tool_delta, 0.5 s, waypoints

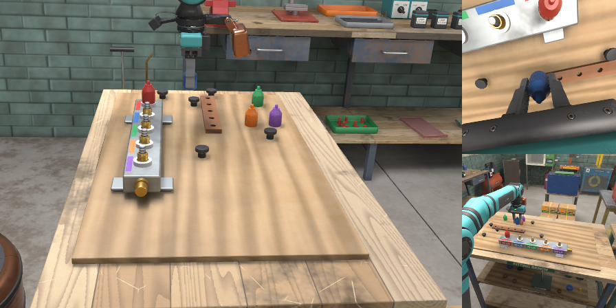R -81 389 1337, 0 100 1, -10 -1 99, 31. Camera 525, 2 40 92, 100 -5 0

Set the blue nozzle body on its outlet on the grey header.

R595453506501500500493
